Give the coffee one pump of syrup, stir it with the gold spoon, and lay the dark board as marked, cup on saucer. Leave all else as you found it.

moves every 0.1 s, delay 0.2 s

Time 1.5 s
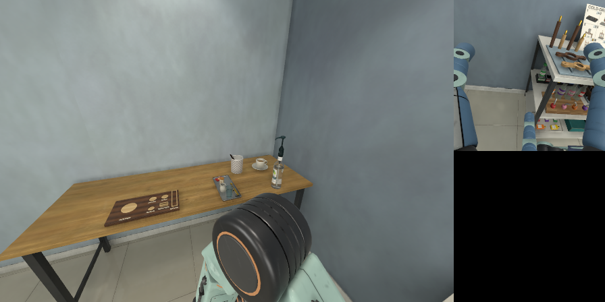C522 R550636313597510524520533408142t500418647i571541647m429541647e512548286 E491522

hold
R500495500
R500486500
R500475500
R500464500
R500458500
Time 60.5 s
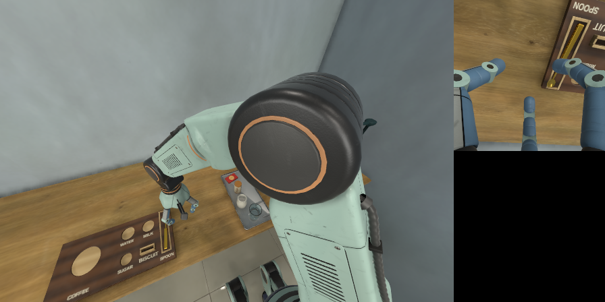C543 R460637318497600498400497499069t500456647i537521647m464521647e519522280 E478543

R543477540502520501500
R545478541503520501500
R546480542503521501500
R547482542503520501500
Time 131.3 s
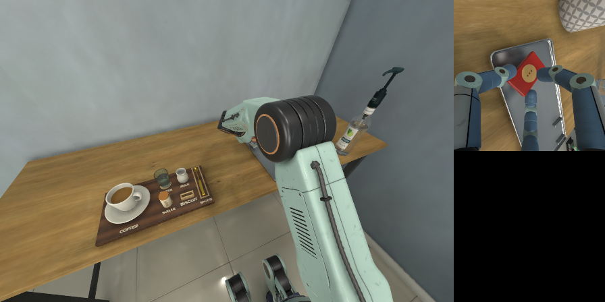C543 R535624405552570549585459468034t500472646i518510644m478515646e529537303 E478543

R473494474486468483500t500506498i498499499m504496498
R473493473487467483500m505495498
R474493474488467483500i497499499m506494497
R474494473489467482500t500506498m506493497
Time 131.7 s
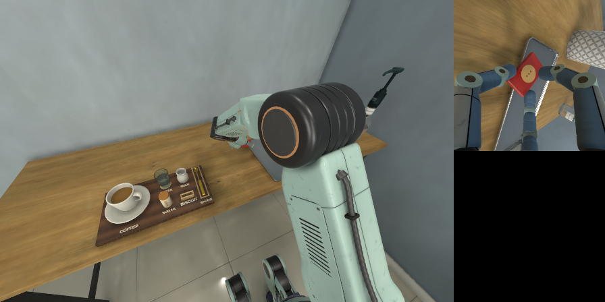C543 R523620394544569557575437520036t500472647i519511645m477515646e528529294 E478543

R474494473490468481500
R474494472490467481500
R475495471491467480500
R475495471492468480500
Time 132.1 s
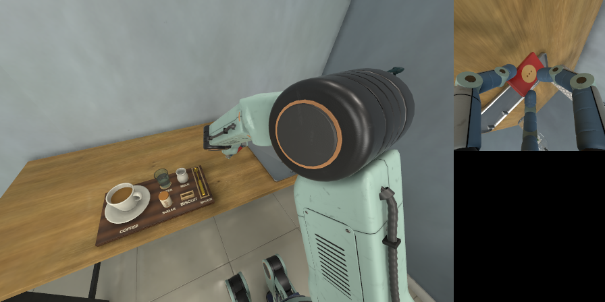C543 R511617383532569565536428559033t500472647i517510644m478515646e530523284 E478543

R475496472493468480500
R476496472494467480500
R476496472495468480500
R476496471496467480500
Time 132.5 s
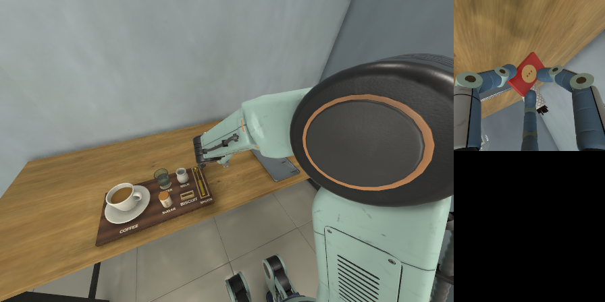C543 R500615370520569569480434572033t500472647i517510644m478515646e532518276 E478543

R477497471497467480500
R477497471498467480500
R477497471499467480500
R479498471500468480500
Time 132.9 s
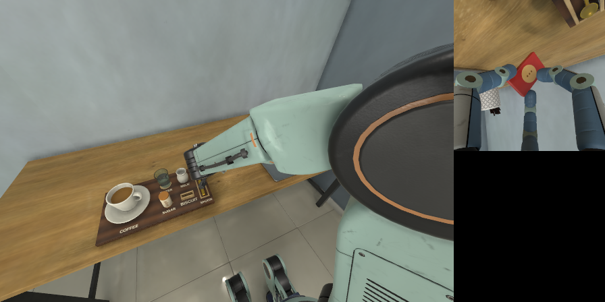C543 R489614358506569572430452552033t500472647i517510644m478515646e536515269 E478543

R479498471501467480500
R479499470502467480500
R480499470503466480500
R482499471504467480500
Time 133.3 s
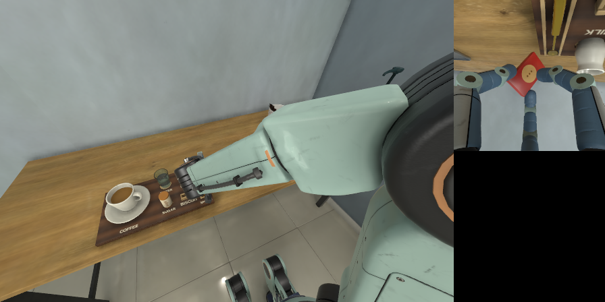C543 R479613345492570571403479510033t500472647i517510644m478515646e540513265 E478543

R482499472505467481500
R484500472506469482500
R486502475506472484500
R490508483504480489500
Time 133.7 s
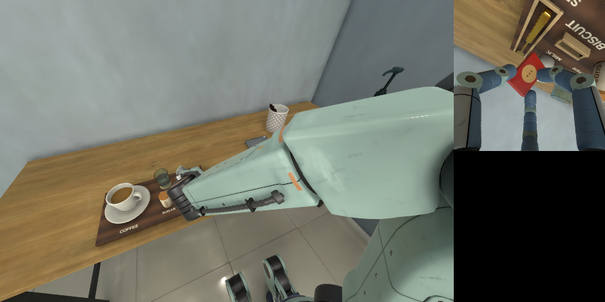C543 R470612332478570568409510460033t500472647i517510644m478515646e543512262 E478543

R495513492502490495500
R498510497500496498500t500504498i502501501m502494499
Rt500503499i504502502m500496500
hold
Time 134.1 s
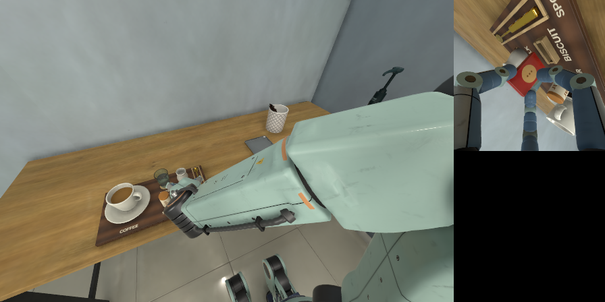C543 R465615324470570565428528437033t500472647i517510644m478515646e543512262 E478543

hold
R501501500501500500500m502496499
R501503499503501500500
R501505497504501499500
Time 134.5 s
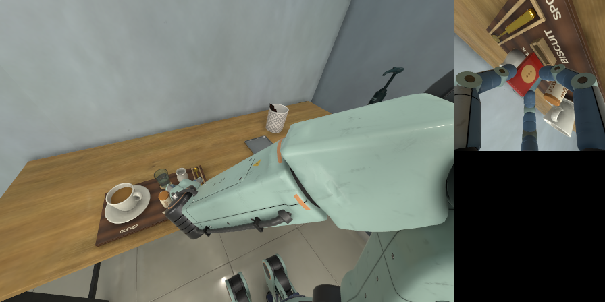C543 R465616324470570564428527436037t500472646i520512645m476515647e543512262 E478543

R500505497505501499500
R500505499
R500506500
R500506500
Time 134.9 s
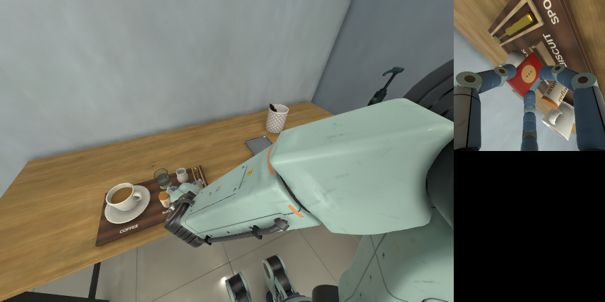C543 R466618323471567568428532438037t500472646i520512646m476515647e540512263 E478543

R500506500m503497499
R500505500
R500505500
R500505500
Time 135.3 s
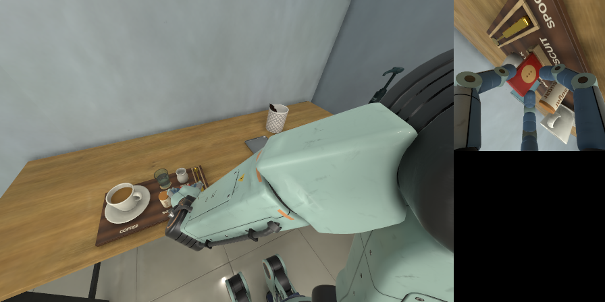C543 R465620323471566569428532439037t500472646i520512646m476515647e538513264 E478543

hold
R500501500
hold
hold
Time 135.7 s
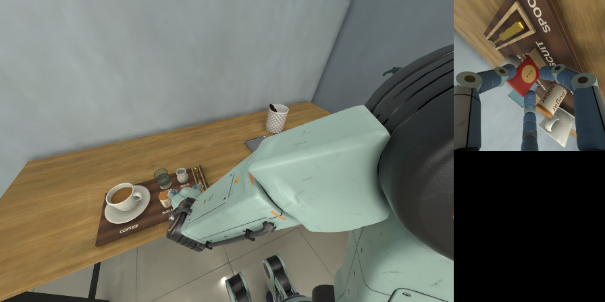C543 R465622323471566569428532439037t500472646i520512646m476515647e537513265 E478543

Rt500502499m502498499
R500499500t500501500m501499500
R500498500t500499500i501501500m499501500
R500497500t500496500i503502500m497501500
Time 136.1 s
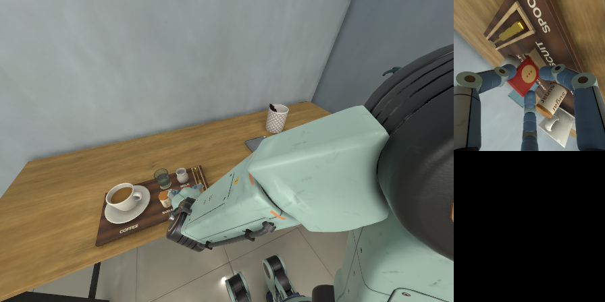C543 R465622323471566569428532439037t500472646i520512646m476515647e536513265 E478543

R500490499t500494500i506504500m495502500
R501479498t500485500i515508501m487506500
R505463497498500499500t500489500i514508501m489505500
R509451496494500498500
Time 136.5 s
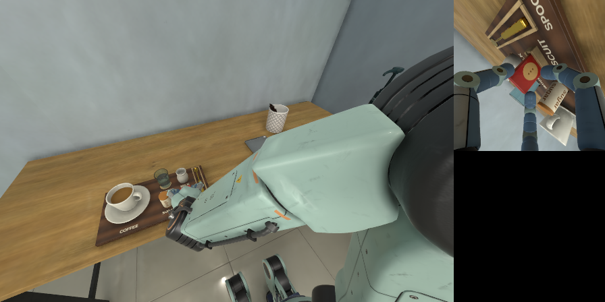C543 R465620323471566569428532439044t500468647i523514646m474517647e538513264 E478543

R513445495490500496500
R517451494486500494500
R517468494485500494500
R514485494487500495500
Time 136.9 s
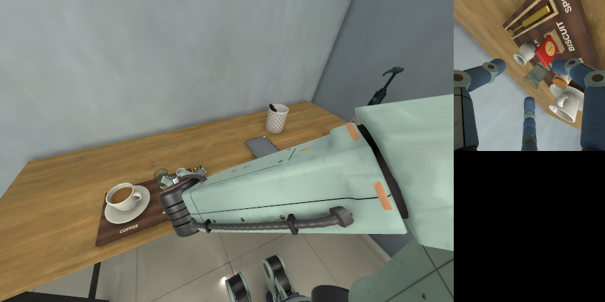C543 R469600321474573563428529437069t500457647i536521647m463522647e555510256 E478543

R508496497493500496500
R503499499497500498500
hold
hold
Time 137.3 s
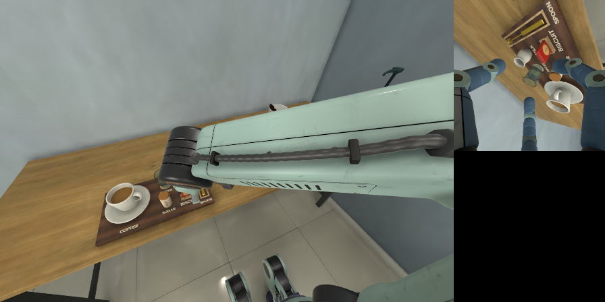C543 R475592318479584549431523432070t500457647i537521646m463522647e562510252 E478543

hold
hold
hold
hold
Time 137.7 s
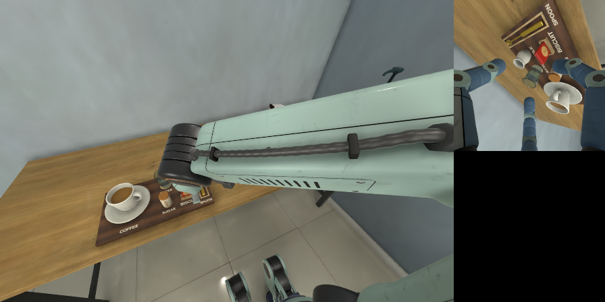C543 R476592318480585549430523432070t500457647i537521646m463522647e562510252 E478543

hold
hold
hold
hold
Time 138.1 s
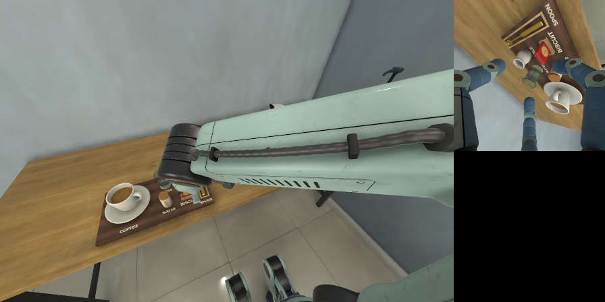C543 R476592318480585549430523432070t500457647i537521646m463522647e562510252 E478543

hold
hold
hold
hold
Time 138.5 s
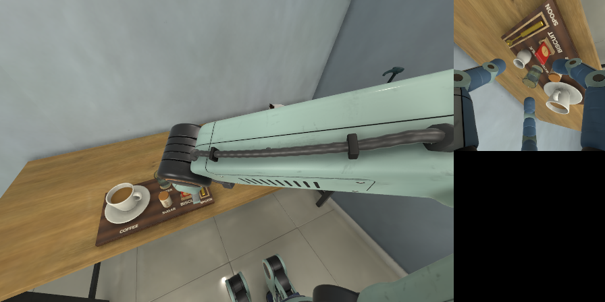C543 R476592318480585549430523432070t500457647i537521646m463522647e562510252 E478543

hold
hold
hold
hold
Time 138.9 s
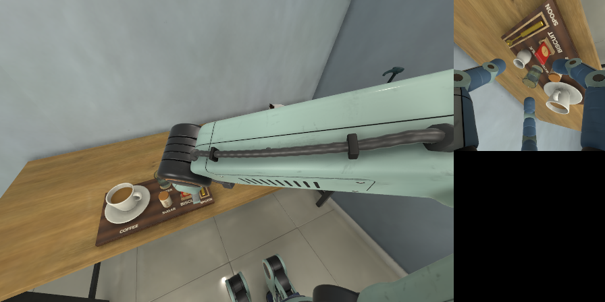C543 R476592318480585549430523432070t500457647i537521646m463522647e562510252 E478543

done
